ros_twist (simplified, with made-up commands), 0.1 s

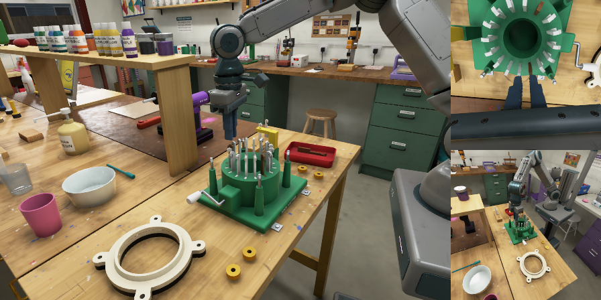R 580 67 1043, 0 0 -100, 4 100 0, 11. Camera 316 643 1312, 39 -80 -44, -91 -42 -4

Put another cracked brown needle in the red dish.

twist: {linear: {x: 0.010, y: 0.024, z: -0.007}, angular: {x: 0.00, y: 0.00, z: 0.44}}
gripper: {position: 0.011}
